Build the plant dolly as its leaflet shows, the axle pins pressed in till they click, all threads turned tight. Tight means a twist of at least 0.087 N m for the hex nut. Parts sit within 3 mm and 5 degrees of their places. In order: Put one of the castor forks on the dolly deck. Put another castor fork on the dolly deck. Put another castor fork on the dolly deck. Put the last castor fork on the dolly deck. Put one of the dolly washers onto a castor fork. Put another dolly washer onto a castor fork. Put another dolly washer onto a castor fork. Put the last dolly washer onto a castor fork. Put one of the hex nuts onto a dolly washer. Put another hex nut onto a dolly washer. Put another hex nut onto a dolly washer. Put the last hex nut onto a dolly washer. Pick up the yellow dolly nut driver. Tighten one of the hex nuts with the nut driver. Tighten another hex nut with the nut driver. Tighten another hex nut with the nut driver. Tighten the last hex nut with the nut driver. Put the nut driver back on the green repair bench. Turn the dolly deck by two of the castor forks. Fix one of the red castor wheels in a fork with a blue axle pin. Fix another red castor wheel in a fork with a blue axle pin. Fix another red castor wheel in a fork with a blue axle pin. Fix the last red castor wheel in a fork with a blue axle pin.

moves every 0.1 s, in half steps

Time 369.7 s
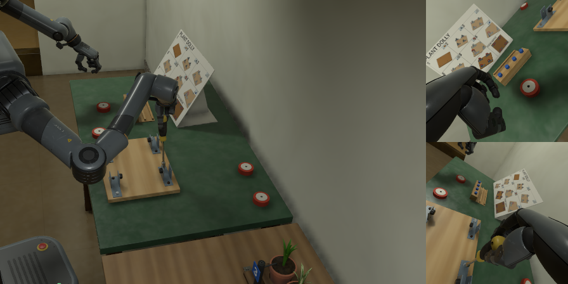C536 R477749617500600500492500600024t521527626i525567626m506567621r486543556e436723520 L387773738500600500400500497008t517471607i525436609m506456575r487460567e288683715

R509502497501396501500
R503508500501438501500
R499514501500494500500
R492510500500556500500
R492510500500600500500
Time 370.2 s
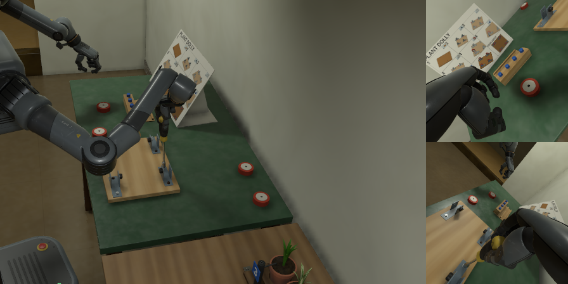C536 R478750617500600501454499589024t520527626i525567626m506568621r486543556e440724526 L387773739500600500400500497008t517471607i525436609m506456575r487460567e288683715

R493512504500614500500e457498428
R494512508501612501500e465500450
R494512511501610501500e479508476
R496512513501610501500
R498512513500614500500
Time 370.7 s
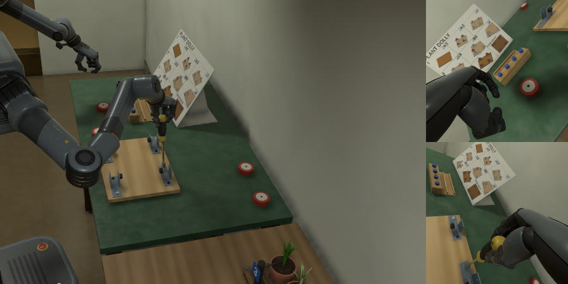C536 R476750619501600501560499580024t520527626i525567626m506568621r486543556e433724516 L387773738500600500400500497008t517471607i525436609m506456575r487460567e288683715

R501512513500618500500
R507508513501620501500
R508506511501618501500
R506498509500582500500
R499492504
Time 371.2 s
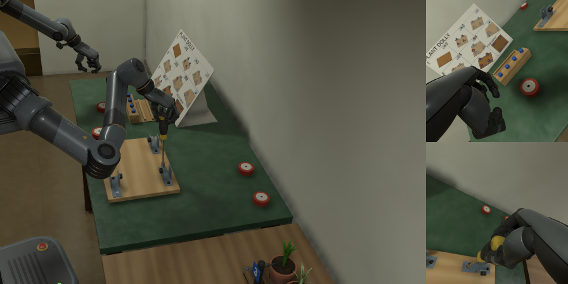C536 R478750622501600500600499498024t520527626i525567626m506568621r486543556e440733538 L387773738500600500400500497008t517471607i525436609m506456575r487460567e288683715

R496490496500468500500
R493494490500412500500
R493496484500386500500
R494496486500380500500
R499496490500382500500
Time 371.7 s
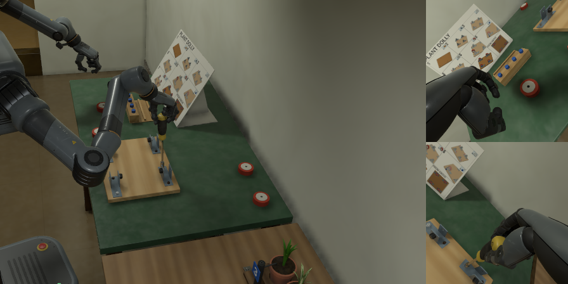C536 R476749620501600500585500552024t520527626i525567626m506568622r486543556e435727521 L387773738500600500400500497008t517471607i525436609m506456575r487460567e288683715

R500496492503388500500
R503496492503390500500
R507496490503390500500
R509496492501388501500
R509500494501384501500
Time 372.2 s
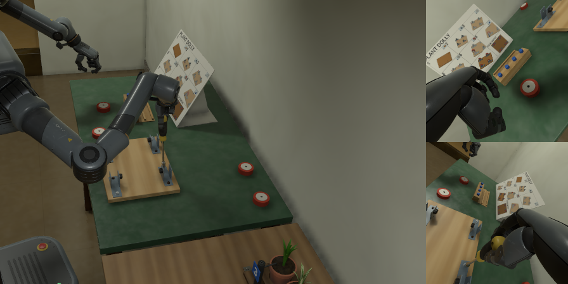C536 R477749617500600500487500599024t520527626i525567626m506568622r486543556e437723521 L387773738500600500400500497008t517471607i525436609m506456575r487460567e288683715

R507504499501404501500
R503510500501448501500
R497512500500506500500
R492510500500568500500
R492510500500606500500
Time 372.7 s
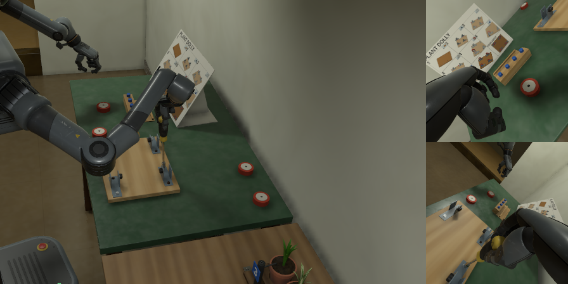C536 R478750617500600501466499594024t520527626i525567626m506568621r486543556e439723525 L387773738500600500400500497008t517471607i525436609m506456575r487460567e288683715

R493512504500614500500e457498430
R494512511501612501500e463530466
R494512514501612501500e477542494
R497512514501614501500e496536518
R501512513500618500500e514534545
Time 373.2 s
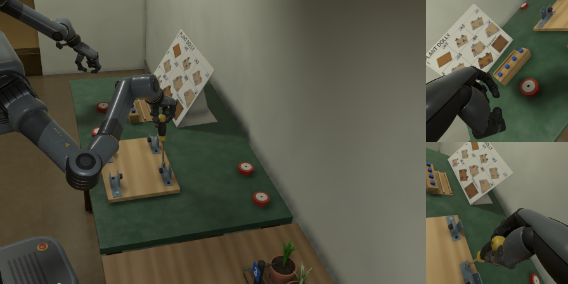C536 R476750620501600501564499577024t520527626i525567626m506568621r486543556e432729518 L387773738500600500400500497008t517471607i525436609m506456575r487460567e288683715

R503510511500622500500e531528574
R506508511501622501500e538522592
R508504511500610500500e535520603
R503496509500566500500e521512572
R499490501500512500500e506498517
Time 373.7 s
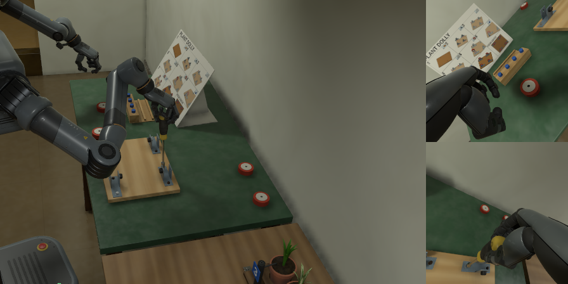C536 R477750622501600500600499493024t520527626i525567626m506568621r486543556e440734539 L387773739500600500400500497008t517471607i525436609m506456575r487460567e288683715

R496490493500450500500e490484450
R492494489500404500500e471484411
R492498486500384500500e461484404
R496498487501380501500
R500498489501382501500
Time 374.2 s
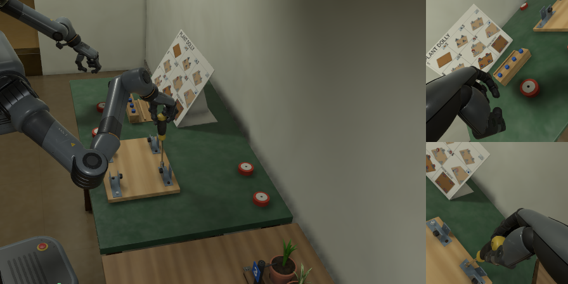C536 R476749619500600499574500567024t520527626i525567626m506568622r486543556e434730521 L387773738500600500400500497008t517471607i525436609m506456575r487460567e288683715

R503496492503386500500
R504496490503386500500
R507494490503386500500e525496534
R509496492501382501500e538504564
R507500496501386501500e545492577
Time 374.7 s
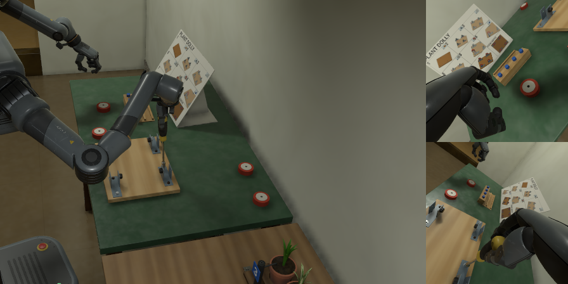C536 R477749616500600500477500597024t520527626i525567626m506568622r486543556e438726524 L387773738500600500400500497008t517471607i525436609m506456575r487460567e288683715

R506498500501424501500e534482554
R501498501501470501500
hold
hold
hold
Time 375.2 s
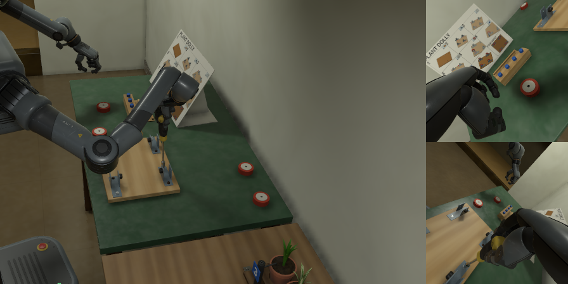C536 R478749617499600501446498584024t520527626i525567626m506568622r486543556e442724531 L387773738500600500400500497008t517471607i525436609m506456575r487460567e288683715

hold
R501500499
R500500497
R499508496
R499514499500508500500
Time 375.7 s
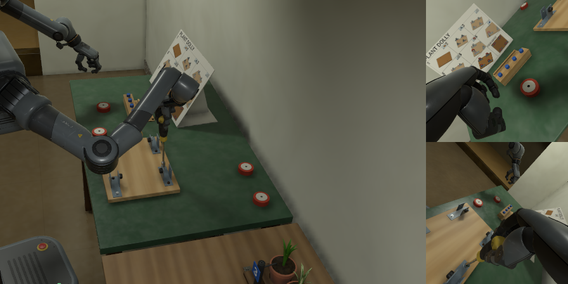C536 R478750616499600501446498584024t520527626i525567626m506568622r486543556e442724531 L387773738500600500400500497008t517471607i525436609m506456575r487460567e288683715

R496512501500550500500
R493510504497594500500
R489510506499612501500
R491510508500612500500
R494510511501610499500
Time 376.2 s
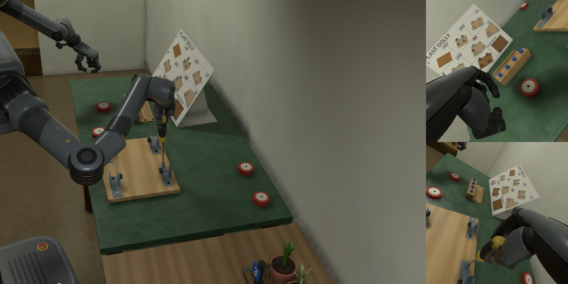C536 R477750617500600500520499598024t520527626i525567626m506568621r486543556e434723516 L387773738500600500400500497008t517471607i525436609m506456575r487460567e288683715

R496510513500608500500e490520499
R497510514501612501500
R503510514500618500500
R507508513500620500500
R508506514500620500500
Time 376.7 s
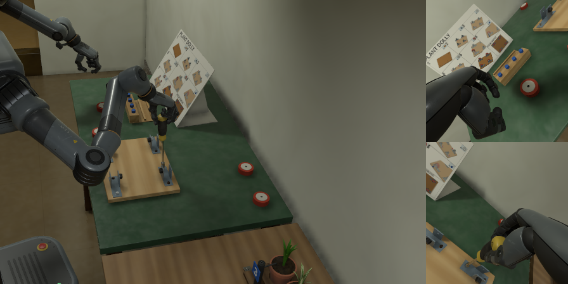C536 R476750620501600501591499542024t520527626i525567626m506568621r486543556e437730527 L387773738500600500400500497008t517471607i525436609m506456575r487460567e288683715

R506498511500590500500
R501492504497542500500
R497490497497480500500
R493492490500422500500
R490496484500390500500
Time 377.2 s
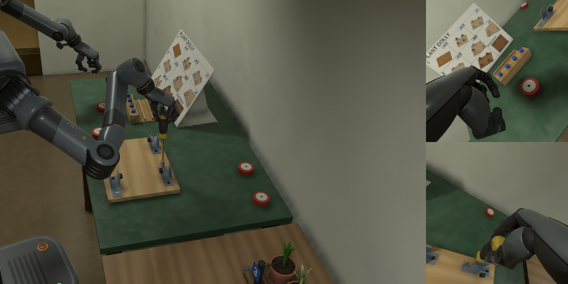C536 R477749622501600499600499508024t520527626i525567626m506568622r486543556e439732532 L387773739500600500400500497008t517471607i525436609m506456575r487460567e288683715

R493496484500380500500
R496496487501382501500
R500496489503386500500
R504498490503388500500
R506498489503390500500
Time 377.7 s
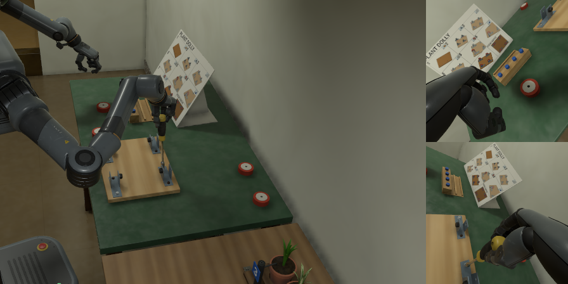C536 R476749618500600500542500591024t520527626i525567626m506568622r486543556e433723516 L387773738500600500400500497008t517471607i525436609m506456575r487460567e288683715

R507496490501390501500
R510498493501386501500
R509500497501394501500
R503508500501436501500
R499514501500494500500
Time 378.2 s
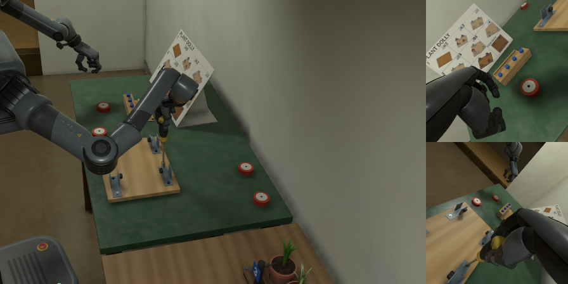C536 R478750616499600501447499585024t520527626i525567626m506568621r486543556e441723530 L387773738500600500400500497008t517471607i525436609m506456575r487460567e288683715

R493510501500558500500
R490510501500600500500
R490510504500612500500e457498428
R493510510500612500500e465500447
R496510513500610500500e479506473
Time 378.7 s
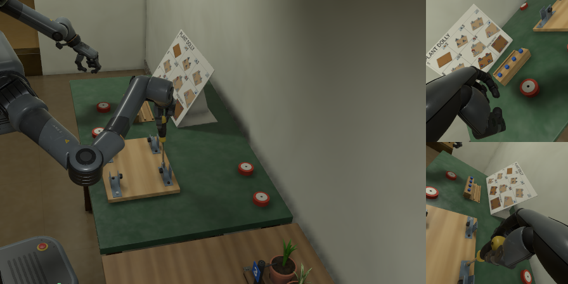C536 R477750617500600501514499599024t520527626i525567626m506568621r486543556e433723516 L387773738500600500400500497008t517471607i525436609m506456575r487460567e288683715

R497510514501610501500e496518504
R500510514501612501500e512534538
R503510514500618500500
R506508514500622500500
R507504513500618500500
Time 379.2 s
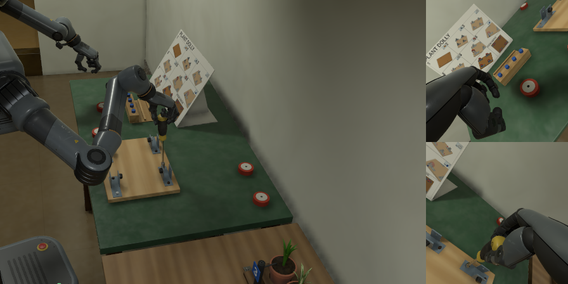C536 R477750621501600501596498527024t520527626i525567626m506568621r486543556e438731528 L387773738500600500400500497008t517471607i525436609m506456575r487460567e288683715

R504498510500582500500
R501490504499532499500
R497488494500468500500
R492494489499412501500
R490498484500386500500e465462391
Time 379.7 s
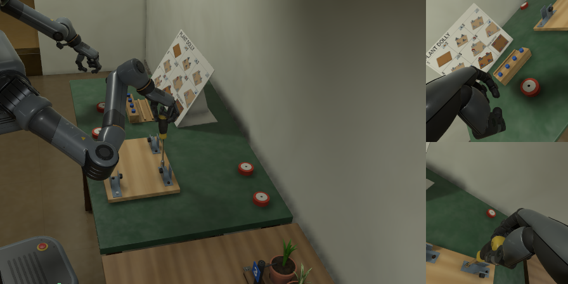C536 R477749622501600499598499522024t520527626i525567626m506568622r486543556e439731531 L387773738500600500400500497008t517471607i525436609m506456575r487460567e288683715

R494498486500380500500
R497496489501382501500
R500496489503386500500
R503496489503390500500
R506496489503392500500e517498523
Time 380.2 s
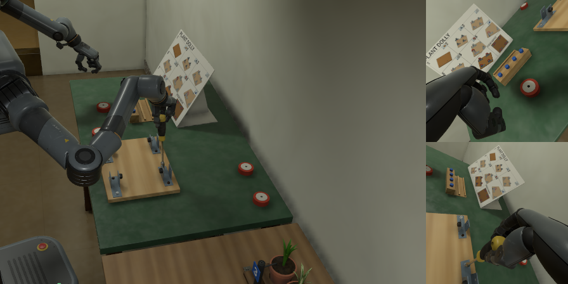C536 R476749618500600500528500596024t520527626i525567626m506568622r486543556e433722516 L387773738500600500400500497008t517471607i525436609m506456575r487460567e288683715

R509496492501388501500
R510500493501384501500
R509498497501402501500
R503498500501448501500
hold
